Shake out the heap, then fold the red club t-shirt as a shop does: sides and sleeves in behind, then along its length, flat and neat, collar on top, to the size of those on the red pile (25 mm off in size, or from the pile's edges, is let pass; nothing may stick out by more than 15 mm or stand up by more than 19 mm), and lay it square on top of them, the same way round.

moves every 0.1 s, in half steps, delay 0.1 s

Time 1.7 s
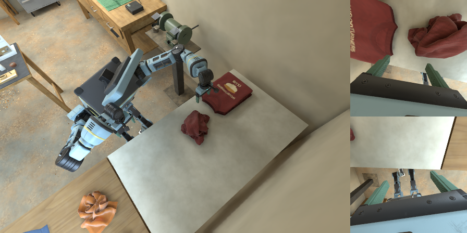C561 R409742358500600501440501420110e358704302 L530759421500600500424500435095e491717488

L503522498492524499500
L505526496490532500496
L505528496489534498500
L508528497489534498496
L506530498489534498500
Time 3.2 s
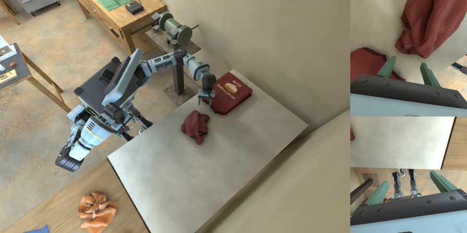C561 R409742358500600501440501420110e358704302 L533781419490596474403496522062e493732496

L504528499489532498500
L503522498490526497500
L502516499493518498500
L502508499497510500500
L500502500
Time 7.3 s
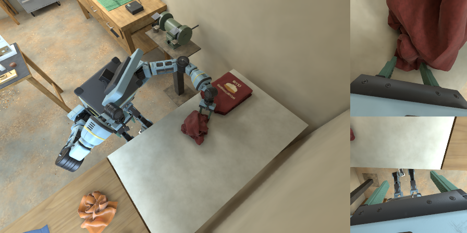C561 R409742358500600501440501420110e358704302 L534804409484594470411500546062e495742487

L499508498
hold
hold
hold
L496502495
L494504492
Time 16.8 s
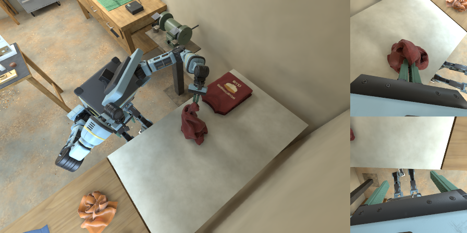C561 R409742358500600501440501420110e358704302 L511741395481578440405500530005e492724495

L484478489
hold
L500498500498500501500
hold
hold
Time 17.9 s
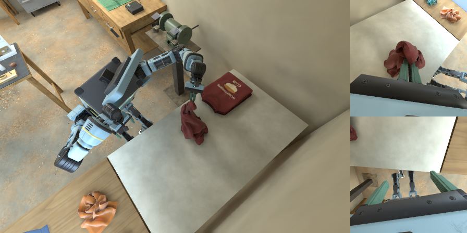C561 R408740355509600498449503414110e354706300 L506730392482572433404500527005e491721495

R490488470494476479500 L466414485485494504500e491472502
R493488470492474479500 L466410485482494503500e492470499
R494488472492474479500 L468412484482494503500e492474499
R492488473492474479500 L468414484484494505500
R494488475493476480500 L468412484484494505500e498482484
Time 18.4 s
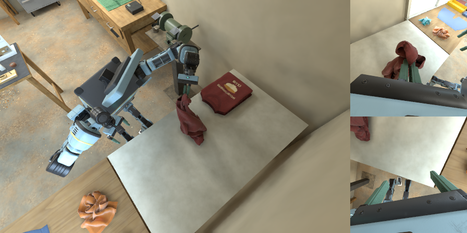C561 R406737347528596495469504405110e342711296 L498708388483562423402501522005e489714494

R496486475493476480500 L469410486484494505500e498482481
R499484478492474479500 L472412486484494505500e499484478
R497484480493474478500 L472410486482494503500e498482477
R498486481494476479500 L470408487482494503500e496478475
R500486483496476478500 L470406487482494503500e495476471
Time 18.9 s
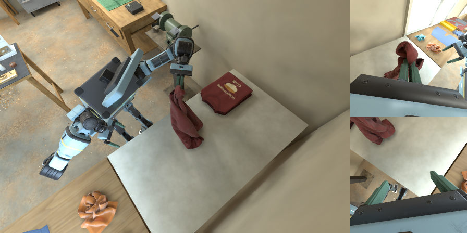C561 R405733341549587498495501400110e329718293 L489681384486548413401500516005e488709488

R500484487500476477500 L473408488484492502500e493474468
R500482487504476479500 L473408488486494501500e493474460
R502482489504476479500 L472406489486494501500e488468461
R502482489506478478500 L473408488484494502500e487470460
R501482492506478478500 L474406489484494502500e484468452
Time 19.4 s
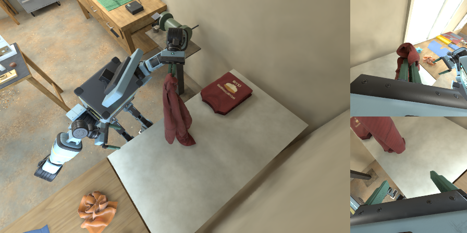C561 R406729338563576512516503401110e315727294 L482658381490536407401500511005e485701477

R501480492506476478500 L474406489486494501500e478464451
R501480492506476478500 L474404489486494501500e472460453
R502480493504478479500 L476410491486494501500e469460459
R506486501500482487500e505524496 L482434493488494501500e474472469
R506492505498488494500e536536485 L490460497493496500500e484484479
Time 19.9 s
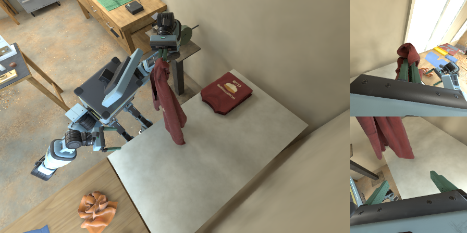C561 R406723336572563529536501407110e308733295 L476635379494525403400500506005e478690465

R506494501501494494500e546550481 L496474498494498499500e491490484
R501494494502496493500e540554487 L496474498496498501500e488490487
R499494496502494493500e536544491 L493474498496498501500
R499494498502494493500e535538493 L492472499496498501500
R500494500502494493500e536538495 L493472498496498501500
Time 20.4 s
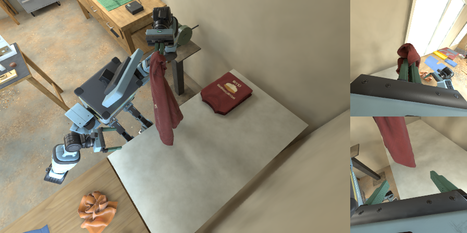C561 R406722335574558534542501409110e319746292 L474627378495521402400500505005e474687462

R503492500502492493500e554546495 L493466498493498500500
R503490498501490492500e570552497 L492458496493496500500
R503494498502492493500e550542500 L492470496
L496488498497498500500
hold
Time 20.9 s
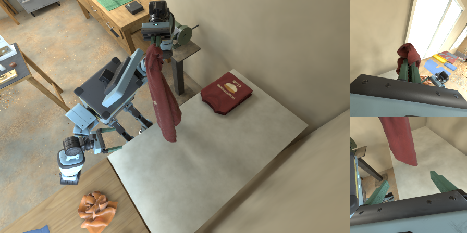C561 R407720335575553540547500412110e330756291 L472620377497517402400500503005e469682460

hold
hold
hold
hold
hold
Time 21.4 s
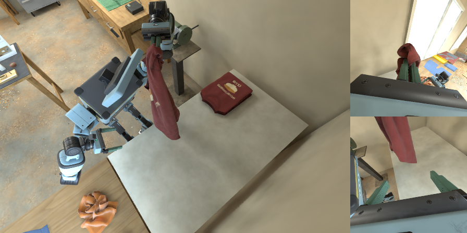C561 R407720335575553540547500412110e330756291 L473620377497517401400500503005e469682460

hold
hold
hold
hold
hold
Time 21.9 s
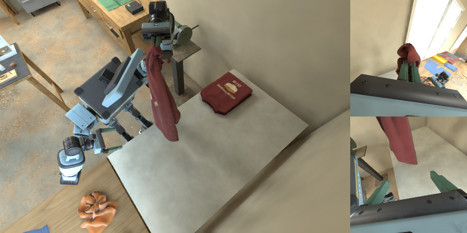C561 R407720335575553540547500412110e330756291 L473620377497517401400500503005e469682460

hold
hold
hold
hold
hold
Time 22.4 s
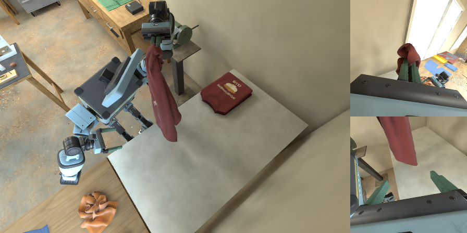C561 R407720335575553540547500412110e330756291 L473620377497517401400500503005e469682460

hold
hold
hold
hold
hold
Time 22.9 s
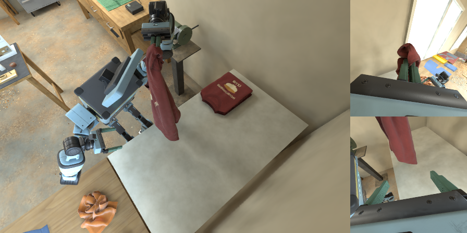C561 R407720335575553540547500412110e330756291 L473620377497517401400500503005e469682460

hold
hold
hold
hold
hold
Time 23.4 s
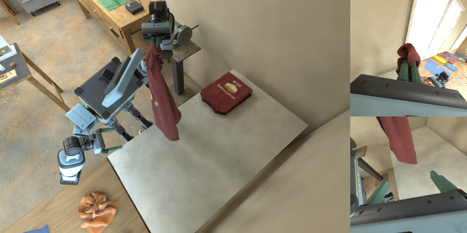C561 R407720335575553540547500412110e330756291 L473620377497517401400500503005e469682460

hold
hold
hold
hold
hold
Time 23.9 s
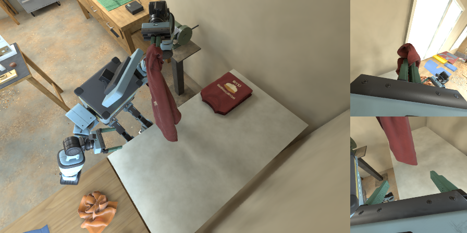C561 R407720335575553540547500412110e330756291 L473620377497517401400500503005e469682460

hold
hold
hold
hold
hold
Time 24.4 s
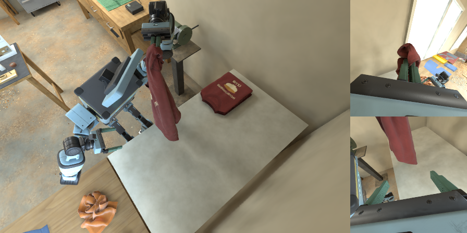C561 R407720335575553540547500412110e330756291 L473620377497517401400500503005e469682460

hold
hold
R503494500500500497500 L502498499500494500500e500502493
R508488501502502493496 L504496499500488500500e500502490
R514484502506502491500 L508496497500482500500
R518480504506502488495 L510496497498476501500e495498494
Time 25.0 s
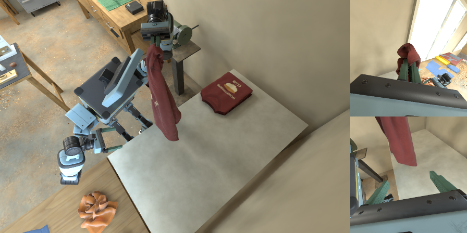C561 R408718335577549540546500411106e331756291 L474620377505517402400500495005e469682459

R520476503506502485500 L510496497498474501500e493500488
R520476503508502484500 L511496494500474500500e492496486
R520476503508502487500 L509496496500474500500e492494486
R518478504508502487495 L509496498500474500500e491496484
R519476506506502485500 L512498499500472500500e488496481
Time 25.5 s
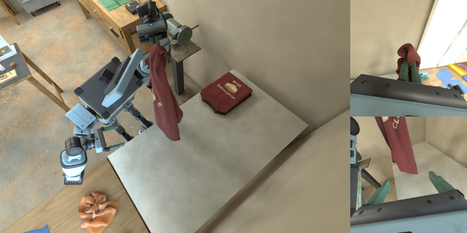C561 R414712336584536542544500410098e335758291 L476619376528517406404500471005e467681455

R520476503506502485497 L510496497500472500500e485494484
R520476503506502485500 L510496497500474500500e483490488
R520476503508502487497 L510496500500474500500e482490486
R518478504508500487500 L510496500500474500500e482490486
R517478502506502485500 L509496498500474500500e481490484
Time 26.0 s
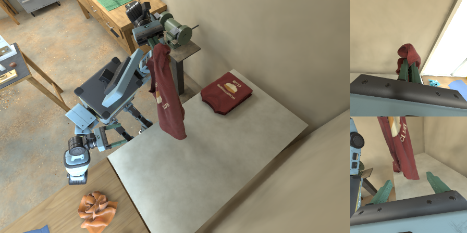C561 R419705337588522542543500410092e340761292 L479618376551517416414500449005e462679451

R514482502506502488500 L509496498500478500500e483492488
R510486503504500492500 L504498499500484500500e487494492
R506492501502500496500
hold
hold
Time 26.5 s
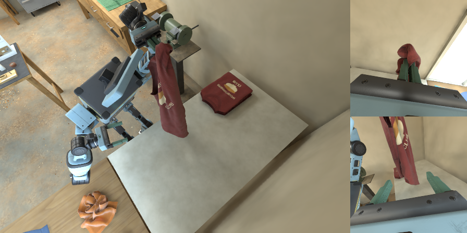C561 R421702337590514542542500409092e342762292 L480617376560518422421500439005e459677449

hold
hold
hold
hold
hold
hold
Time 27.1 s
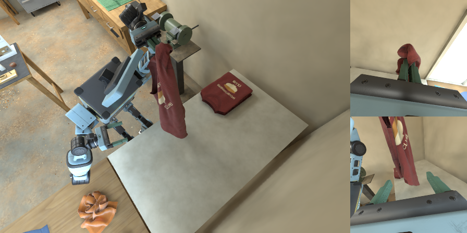C561 R421702337590514542542500409092e342762292 L480617376560518422421500439005e459677449

hold
hold
hold
hold
hold
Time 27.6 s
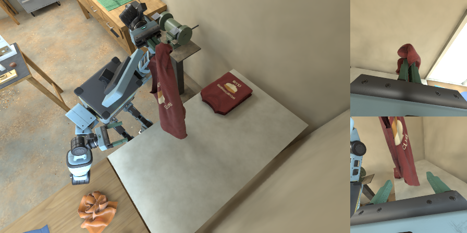C561 R421702337590514542542500409092e342762292 L480617376560518422421500439005e459677449

hold
hold
hold
hold
hold
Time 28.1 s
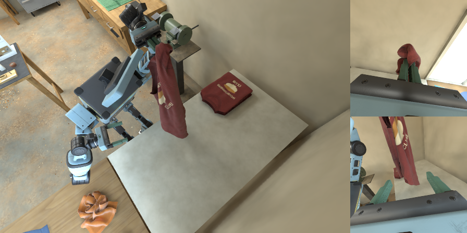C561 R421702337590514542542500409092e342762292 L480617376560518422421500439005e459677449

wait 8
R502500503507502502497
R504500505516502505500
R506500505526502511500
R508500507531504514497
R507500510534504515500
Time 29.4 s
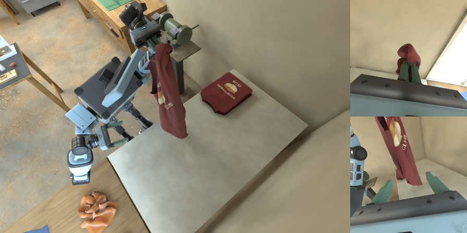C561 R423702338590514542540515410086e343761292 L480617376560518422421500439005e459677449

R507502510534504515500
R508502507534504515500
R506500508532504513496
R507500510532504513500
R508500511534504515500
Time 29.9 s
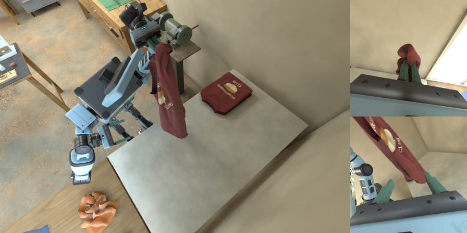C561 R425702340589512543533548419082e344762292 L480617376560518422421500439005e459677449

R507500510535506513500
R507500510535506513497
R509502508534504515500
R509500508534504515500
R509500508534504515500
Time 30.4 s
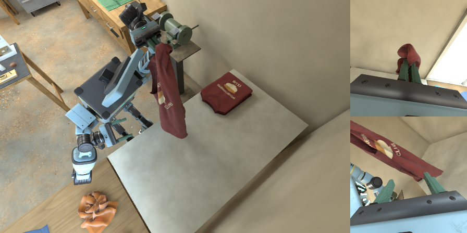C561 R427703343590510543520578441079e345761292 L480617376560518422421500439005e459677449

R508500511534504515496
R508500511534504515500
R507500510534504515500
R507500510535504513500
R508502511534504512497
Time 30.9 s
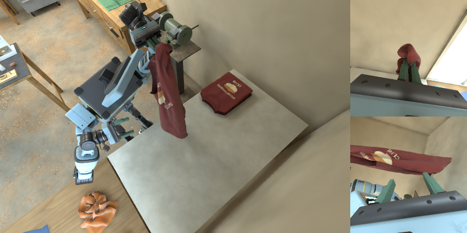C561 R429703345590509543507594466075e348761292 L480617376560518422421500439005e459677449

R510502510532504513500
R510500510534504515500
R507500510534504515500
R507500510534504515496
R508500511534502515500
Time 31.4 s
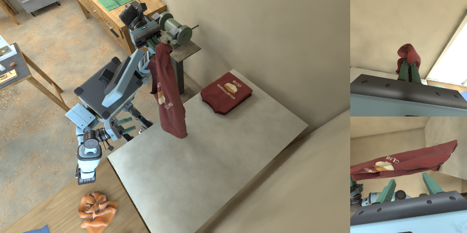C561 R432703348591507542493600500068e351762293 L480617376560518422421500439005e459677449

R508500511535502516500
R508502511533502517500
R510502510532504516496
R510500510534504515500
R510500513534502515500
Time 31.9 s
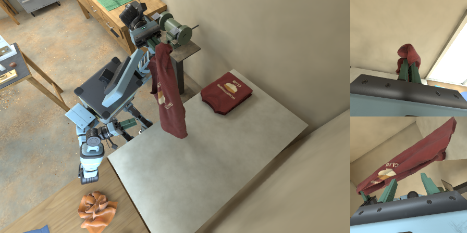C561 R434703351591507542480593529064e355762294 L480617376560518422421500439005e459677449

R508500511532502516500
R508500511532504516497
R510500513534504515500
R510502513535502516500
R510502513533502517500
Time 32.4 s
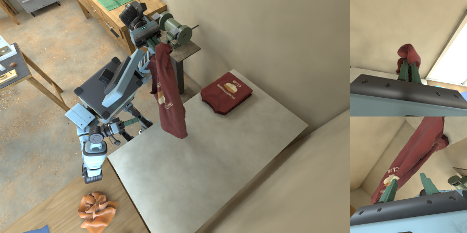C561 R437703354591506542468576557061e361762295 L480617376560518422421500439005e459677449

R510500513532502516496
R510500513534504515500
R508500511534504515500
R510500513534502515500
R510502513535502516496
